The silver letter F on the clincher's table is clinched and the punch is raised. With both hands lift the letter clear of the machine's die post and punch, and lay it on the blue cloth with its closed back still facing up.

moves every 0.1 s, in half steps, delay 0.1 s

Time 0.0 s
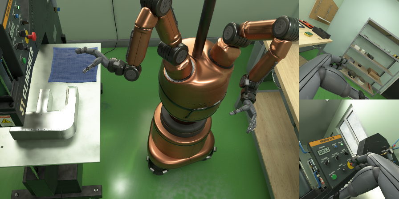C555 R442754476407505464464473589081t513490603i518589604m503590605r489590602e516699505 L611790429425509434434498575081t513510603i518411604m503411605r489410602e650718495

hold
R500504500 L500504500
R500518500e498518500 L500518500e500520498
R500536500e500536500 L500536500e500536498
R500548500e498546498 L500548500e500548498
R500550500e495546495 L500550500e501548494
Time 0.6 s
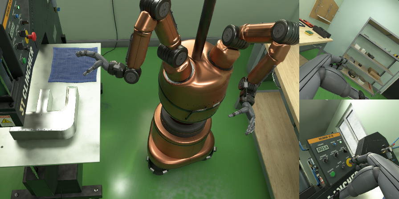C555 R442761476407505464464473589081t513490603i518589604m503590605r489590602e515706504 L611797429425509434434498575081t513510603i518411604m503411605r489410602e650725494

R500546500e496544497 L500546500e501546496
R500536500e503540505 L500536500e499538504
R500520502e512530511 L500520502e500522512
hold
hold
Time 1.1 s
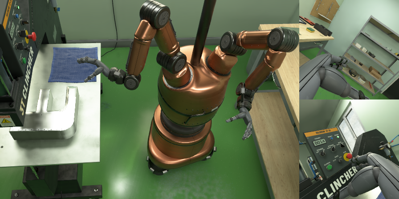C555 R442769476407505464464473589081t513490603i518589604m503590605r489590602e516715505 L611805429425509434434498575081t513510603i518411604m503411605r489410602e650734495

hold
hold
hold
R491508502502498498500 L502500500
R481520504505492495500
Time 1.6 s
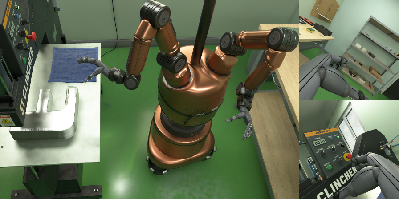C555 R442769476407505464464473589081t513490603i518589604m503590605r489590602e516714505 L611805429425509434434498575081t513510603i518411604m503411605r489410602e650733495

R463542509508484489500
R448562514513478486500
R441580520518468481500
R439590526521458478500
R448592534522454474500
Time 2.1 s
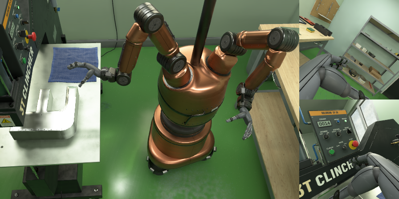C555 R428787479421524444439469573081t513490603i518589604m503590605r489590602e507719501 L611805429425509434434498575081t513510603i518411604m503411605r489410602e650733495

R459590539524454472500
R466586538524454472500
R470586537524454472500
R472582535523454470500
R477578534523454470500
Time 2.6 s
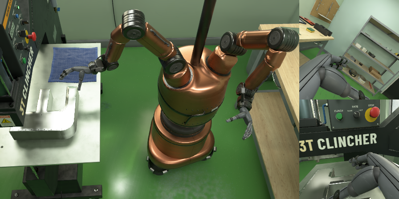C555 R420812488459554426409477534081t513490603i518589604m503590605r489590602e491728501 L611805429425509434434498575081t513510603i518411604m503411605r489410602e650733495

R480572528524456472500
R483566521524458472500
R490554510519464475500
R493542503516470481500
R496526497511480488500
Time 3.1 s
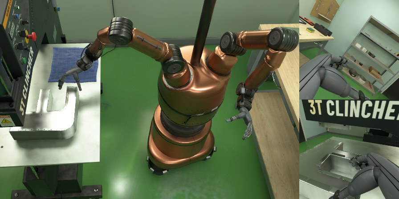C555 R417828493500572431400497497081t513490603i518589604m503590605r489590602e480739502 L611805429425509434434498575081t513510603i518411604m503411605r489410602e650733495

R498516498506488493500
R500508498502494498500
hold
hold
hold
R500498500
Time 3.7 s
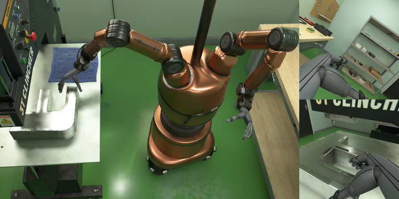C555 R416831493506574433400500491081t513490603i518589604m503590605r489590602e478740502 L611805429425509434434498575081t513510603i518411604m503411605r489410602e650733495

hold
R500498500
hold
R500498500
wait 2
R498506498500502500500
R495514493
R497526483500504500500
R497532477500506500500
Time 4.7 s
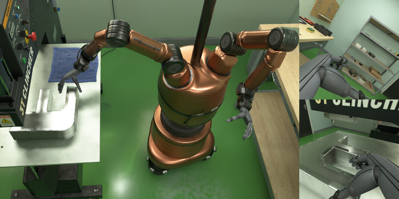C555 R416832493505574433400500492081t513490603i518589604m503590605r489590602e478741502 L612805429425509434434498575081t513510603i518411604m503411605r489410602e650733495

R499530475
R500526480
R501518484
R502510490
hold
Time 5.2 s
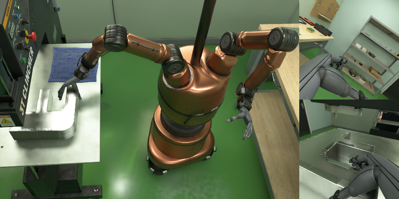C555 R416839487504574433400500495081t513490603i518589604m503590605r489590602e475745499 L611805429425509434434498575081t513510603i518411604m503411605r489410602e650733495

R500500500
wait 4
Rt500505501i500495501m500495500r500495500
hold
Ri500494501m500495500r500495500
Rt500506500i500495500m500495500r500495500
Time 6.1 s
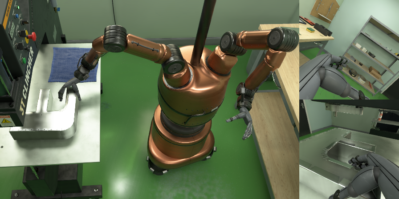C555 R416840486503574433400500495078t513494604i518584605m503585605r490585602e475745499 L611805429425509434434498575081t513510603i518411604m503411605r489410602e650733495

Rt500506500i500495500m500495500r500495500
Ri500496500m500495500r500495500
Rt500505500i500496500m500495500r500495500
Rt500506500i500496500m500495500r500495500
Rt500506500i500496500m500495500r500495500
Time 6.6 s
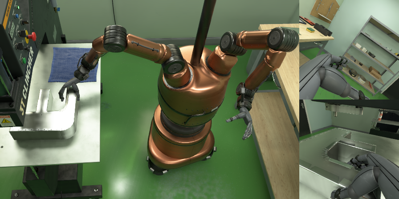C555 R416840486503574433400500495064t513501604i518577605m503578605r490578602e475745499 L611805429425509434434498575081t513510603i518411604m503411605r489410602e650733495

Rt500501500i500496500m500495500r500495500
Rt500499500i500496500m500495500r500495500
Ri500496500m500495500r500495500
Ri500495500m500495500r500495500
Ri500495500m500495500r500495500
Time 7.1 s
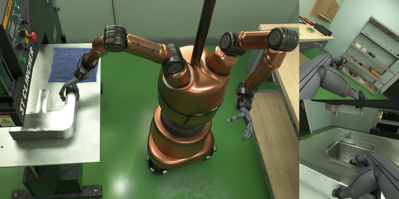C555 R416840486503574433400500495056t513503604i518572605m503572605r490571602e475745499 L611805429425509434434498575081t513510603i518411604m503411605r489410602e650733495

Ri500495500m500495500r500495500
Ri500495500m500495500r500495500
Ri500495500m500495500r500495500
Ri500495500m500495500r500495500
Ri500495500m499500500r499500500
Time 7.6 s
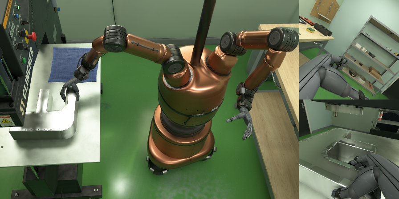C555 R416840486503574433400500495050t513502604i517564606m504564605r490564602e475745499 L611805429425509434434498575081t513510603i518411604m503411605r489410602e650733495

Rt500514500i500495499m500498499r500499500
Rt501526498i500490497m500495498r500497499
Rt502535495i500485496m501492498r501495499
R496500497i500484496m500491498
R493498494i499482496m500490498
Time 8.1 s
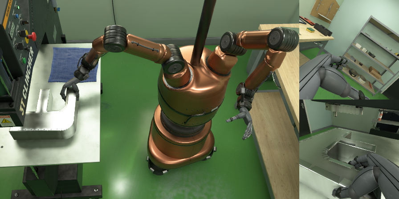C555 R415840486503574433400500495046t513505604i518563605m504564605r490564602e475746499 L611805429425509434434498575081t513510603i518411604m503411605r489410602e650733495

R484498488r500495499
R473500482t502533494
R463500474
R454500468
R449500461500498498500
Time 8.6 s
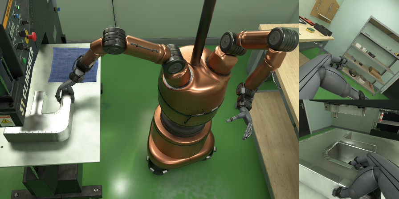C555 R409840482503574433400500494046t513505604i517563605m503563605r489563602e474747498 L612805429425509434434498575081t513510603i518411604m503411605r489410602e650733495

R450500455
R460500447500498500500
R474500437
R488500432
R498500430500498500500
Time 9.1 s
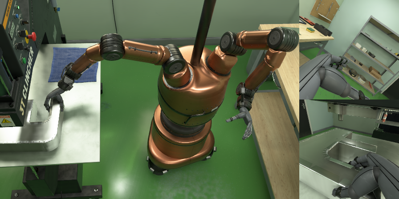C555 R398839466504574433400500493046t513505604i517563605m503563605r489563602e472753492 L611805429425509434434498575081t513510603i518411604m503411605r489410602e650733495

R504500431
R504500431500498498500
R506500432500498498500
R510500435
R511498449500498502500
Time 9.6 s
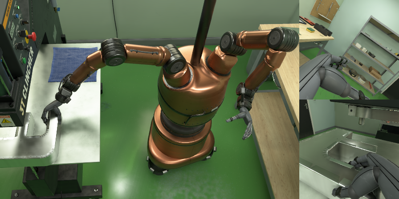C555 R399839448505574433400500492046t513505604i517563605m503563605r489563602e474753486 L611805429425509434434498575081t513510603i518411604m503411605r489410602e650733495

R511496468498498508500
R510496484498498512500
R507494495499500516500
R506492499498500520500t499532494m501490497
R508492502498500520500
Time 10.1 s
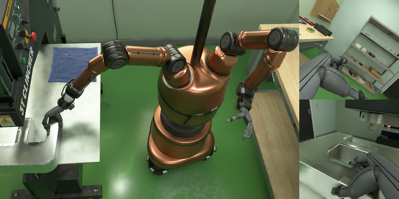C555 R401839443497574432401488491045t517505604i516564606m503563606r489562602e476753483 L611805429425509434434498575081t513510603i518411604m503411605r489410602e650733495

R508492502498500520500t495532494i501480495
R508492502497500522500
R510494502498500520500
R510496502499500516500t493532494
R508496500500500512500
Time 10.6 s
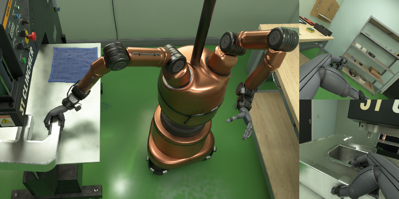C555 R403838443486572432404473491045t516506604i517564606m503563606r489562602e477753480 L611805429425509434434498575081t513510603i518411604m503411605r489410602e650733495

R506496499498500510500
hold
R502498502499500504500
hold
hold
